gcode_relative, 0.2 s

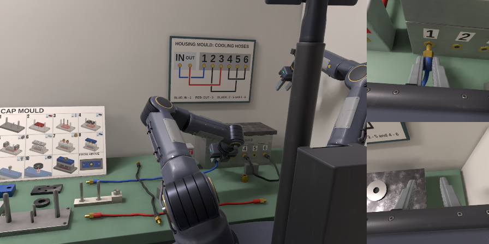R 633 -401 367, 71 0 -71, -1 -100 0, 40. L 566 -66 64, 72 0 -70, 0 -100 -1, 14. Base. Camera -525 389 526, 93 -26 -25, -26 -97 4

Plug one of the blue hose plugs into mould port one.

T2 G91 G1 X4.0 Y0.3 Z0.0 A0.0 B0.0 C0.0 S0.4
